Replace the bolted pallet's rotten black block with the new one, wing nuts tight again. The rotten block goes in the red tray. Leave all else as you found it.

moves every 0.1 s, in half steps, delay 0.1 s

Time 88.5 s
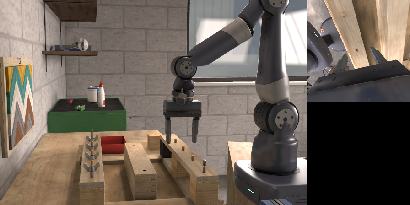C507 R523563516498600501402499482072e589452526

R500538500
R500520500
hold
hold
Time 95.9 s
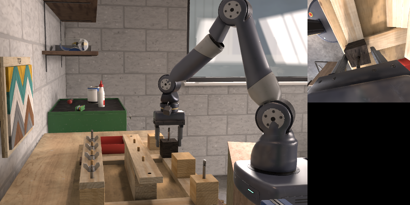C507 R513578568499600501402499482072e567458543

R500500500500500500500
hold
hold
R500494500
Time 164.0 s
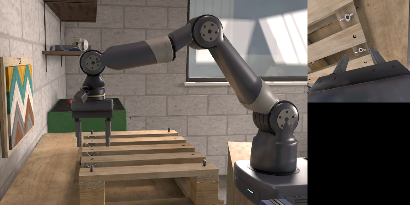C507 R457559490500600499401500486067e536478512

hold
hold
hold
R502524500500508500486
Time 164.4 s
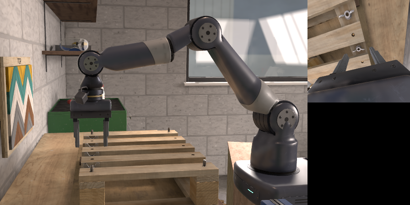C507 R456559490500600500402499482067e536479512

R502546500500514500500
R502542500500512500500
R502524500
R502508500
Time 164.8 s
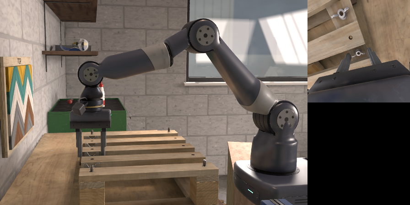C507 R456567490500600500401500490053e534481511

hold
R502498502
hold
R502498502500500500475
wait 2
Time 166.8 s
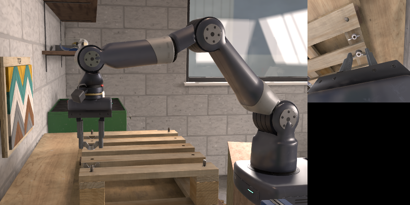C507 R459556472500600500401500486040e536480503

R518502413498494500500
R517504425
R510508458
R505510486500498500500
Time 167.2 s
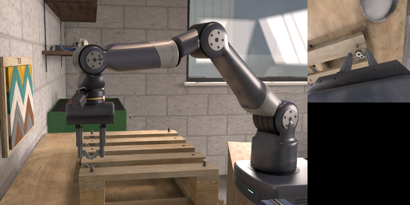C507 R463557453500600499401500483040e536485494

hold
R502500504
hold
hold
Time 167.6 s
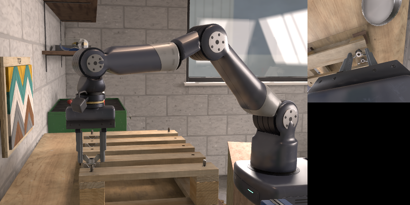C507 R463558451500600499402500482040e536486493

R500506502
R500514502
R502512502
hold
hold
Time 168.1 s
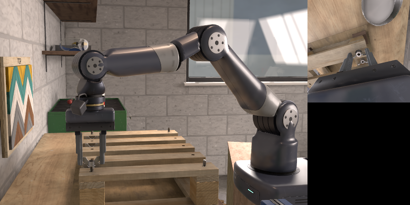C507 R463560451500600499402500482040e536486493

hold
hold
hold
R502496502
hold
R502496502
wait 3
R502506502
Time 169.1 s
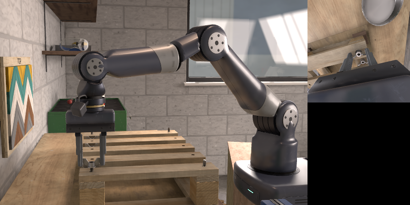C507 R463560451500600500402500482040e536486493

R502512502500508502500
R502510502500544500500
R502500502498582500500
R500498502498602500500
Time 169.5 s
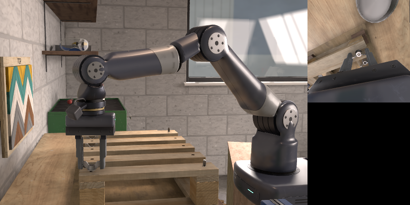C507 R463562451499600500400499504040e536487493

R500498502500598500500
R500498502500562500500
hold
R500498502498504500500
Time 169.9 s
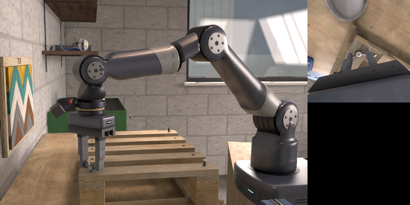C507 R463562451499600500418500557040e536487493

hold
hold
R500498502500500500513
hold
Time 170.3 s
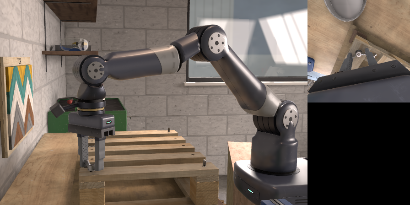C507 R463562451499600500418500558040e536487493

hold
R502498502
R502498500
R496498490
R493498480
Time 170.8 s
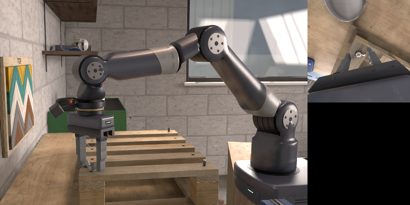C507 R463562451499600500418500558053e536487492

R501498478
R515498487500498500500
R531496517498494500500
R540498544498488500500
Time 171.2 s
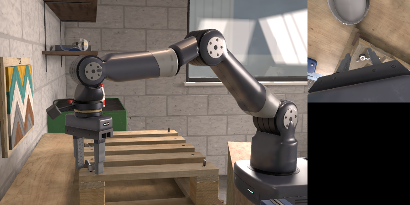C507 R463562447500600500418500557053e535489490

R546498540500486500500
R549498520502486500500
R542498490500486500500
R531498473500486500500
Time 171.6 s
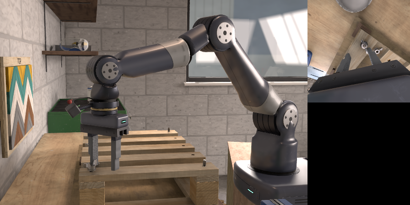C507 R472562453499600499413500549054e542479495

R508498456500484500500
R486498449500484500500
R468498463500486500500
R461498486500486500500
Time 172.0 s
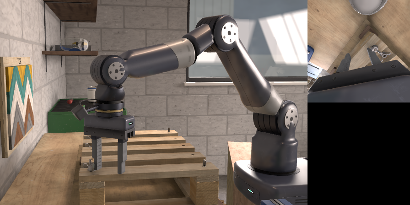C507 R474562445499600500408499539053e542481491

R463498516498484500500
R469498535498484500500
R488498555500486500500
R509498566500486500500
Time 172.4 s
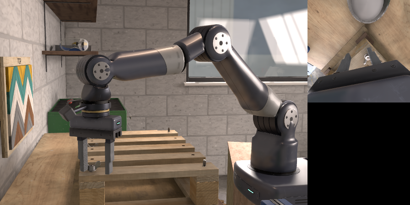C507 R466562447500600499404500527053e537486492

R530498555500486502500
R543498532500486502500
R546498502500486500500
R539498482500486498500
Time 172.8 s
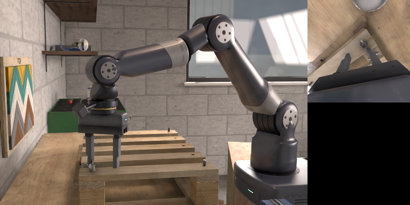C507 R471562456499600499402499518054e542478496

R522498461500486500500
R504498448500484500500
R482498455500484500500
R467498473500486500500
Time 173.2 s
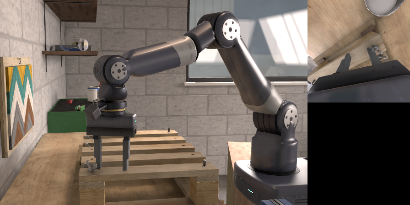C507 R475562449499600499400499508053e544479493

R460498502500486500500
R461498522498484500500
R472498547498486502500
R489498567500486502500
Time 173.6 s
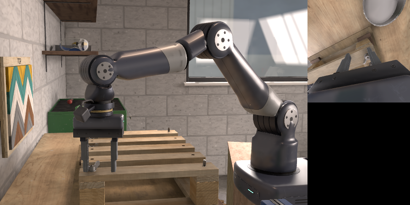C507 R468562447500600500400500496053e538485491

R513498562500486500500
R532498543500486500500
R543498518500486500500
R544498496500486500500
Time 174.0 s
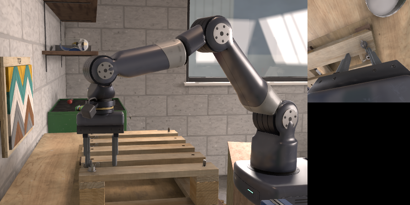C507 R469562458499600499401499486054e541479497

R535498468500486500500
R520498449500486500500
R498498450500484500500
R478498465500484500500
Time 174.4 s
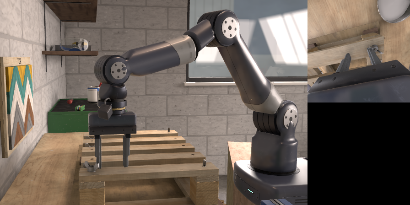C507 R476562451499600499403499474053e544478494

R464498490500486500500
R456498508498486500500
R457498536498486500500
R470500559500486502500
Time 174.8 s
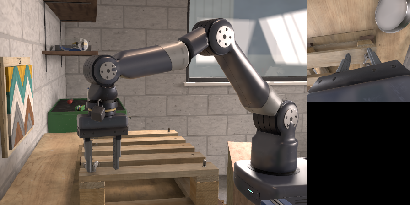C507 R469562448500600500406500465053e539483492

R493498562500486502500
R516498549500486500500
R533498531500486500500
R542498510500486500500
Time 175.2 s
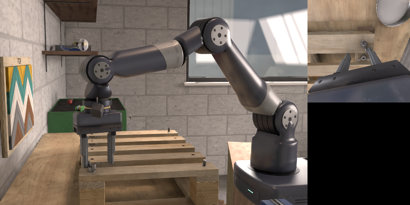C507 R467562459500600499411499455054e539480497

R545498482500486500500
R538498458500484500500
R514498453500484500500
R490498458500486500500
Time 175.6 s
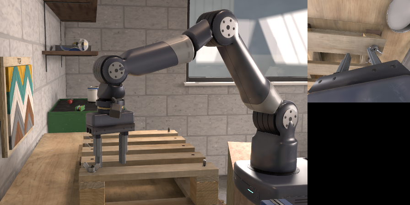C507 R475562457499600499416499446053e544476497

R469498475500486500500
R460498490498486500500
R464502498498492500500
R472504499
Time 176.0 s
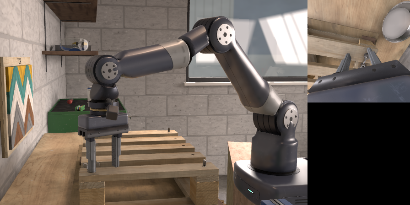C507 R470562450499600499422499437053e540482493

R478504505500510500500
R478504511500520500500
R486500511500516500500
hold
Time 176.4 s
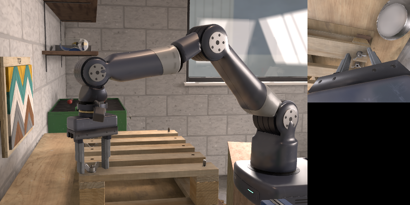C507 R464564451500600499419499442053e536487492

hold
hold
R502500502500500502475
hold
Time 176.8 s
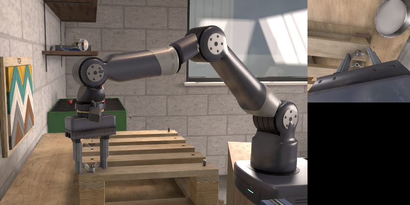C507 R463564451500600499417499444053e535487493

hold
R502496502
hold
R502496500500506500500
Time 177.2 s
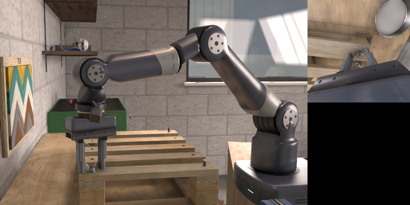C507 R463564451499600500417499444040e536487493

R502496500500540500500
R502496500498576500500
R500496500498592500500
R500496502498596500500
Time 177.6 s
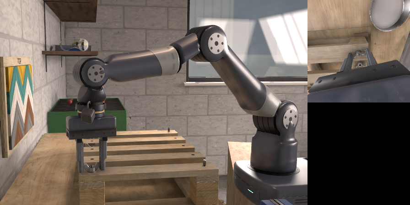C507 R463564451499600500405499469040e536487493

R500496500498596500500
R500496500500590500500
R500496500500556500500
R500496502500522500500
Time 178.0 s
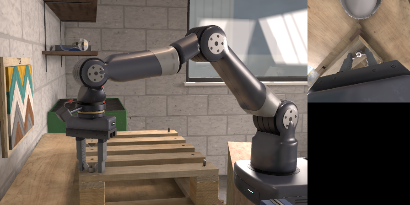C507 R463564451499600500409500541040e535487492

R502496504
hold
R502496504498502500514
hold
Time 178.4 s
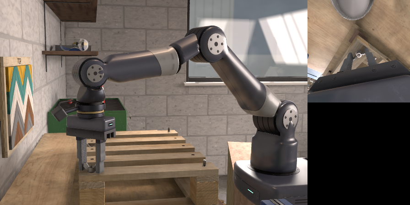C507 R463564451499600500411500545039e535487492

hold
R502500502
R502496502
R502474502
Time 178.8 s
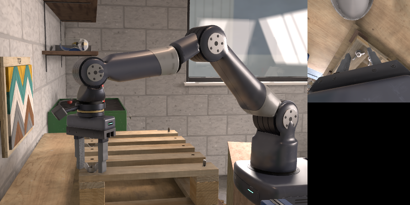C507 R463564451499600499411500546053e535487493

R502454506500494500500
R497460530500464502500
R492482554500432502500
R491502562500416500500
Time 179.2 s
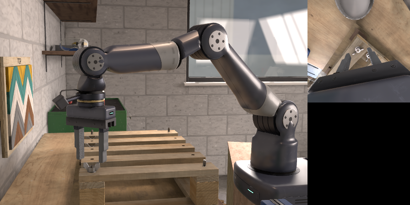C507 R463557453499600499406500535053e537485494

R494512556502420500500
R498510536502450500500
R501502514500482500500
hold
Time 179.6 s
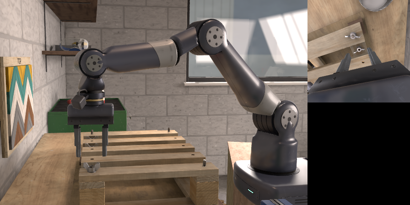C507 R461558464499600500401499484053e536482499

hold
R500524500500496500500
R498548500500494500500
R498544502500496500500
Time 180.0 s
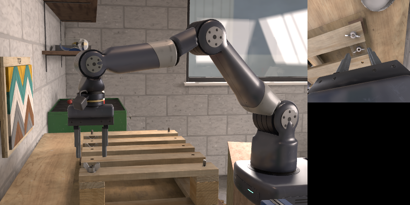C507 R461560464500600499402499481053e536483499

R500522502500498502500
R502510502
hold
hold
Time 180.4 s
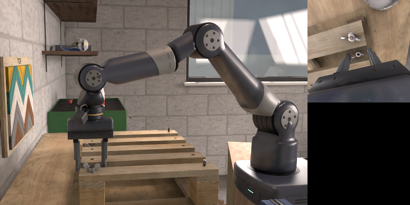C507 R460567464499600500402499479053e535485499

hold
R502498502500500500475
hold
hold
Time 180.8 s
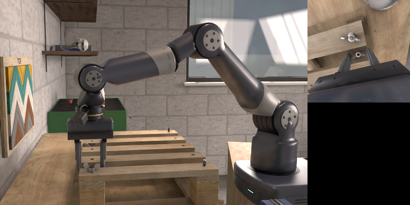C507 R460568464499600500402499479043e534485499

hold
hold
R502494502
R502476502
R502458502
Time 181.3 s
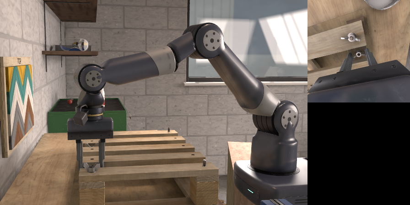C507 R460567464499600500402499479040e535485499

R502450502
R508452500
R535466482
R569484467
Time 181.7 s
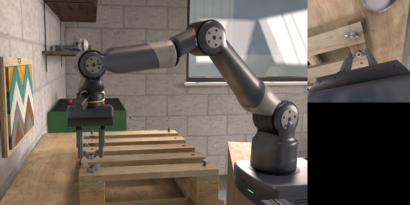C507 R461558464499600500402499479040e537482499

R589492464500502500500
R595496474
R600498490
R602498504
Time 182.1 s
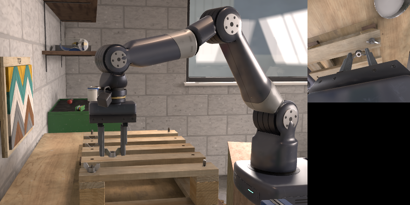C507 R478556457499600500402499480040e548473498

R605498512500502500500
R603498516
R603498518
R601498518
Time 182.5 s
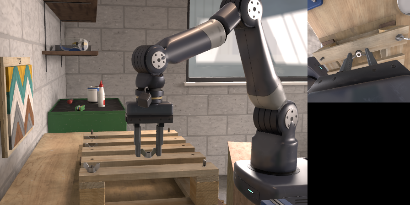C507 R500556458498600500402498481040e563462503

R601498518500502498500
R599500516
R595502516
R581504515
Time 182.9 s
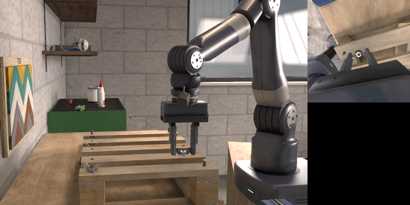C507 R521556462499600500402499482040e578456510

R548508510
R518510503
R502508500
hold
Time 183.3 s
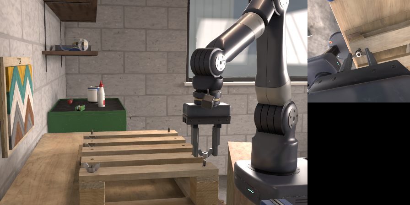C507 R533558464499600500402499482040e584454514

hold
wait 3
R498500502
hold
hold
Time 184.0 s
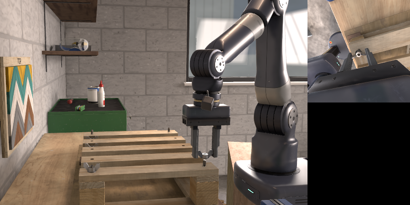C507 R533559463499600500402499482040e584454513

hold
R500508502
R500514502500502502500
R500512502
R500508502500500500500
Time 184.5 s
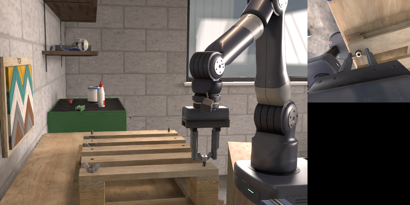C507 R532560463499600500402499483040e583454513

hold
R500498502
R500500502
R500506500
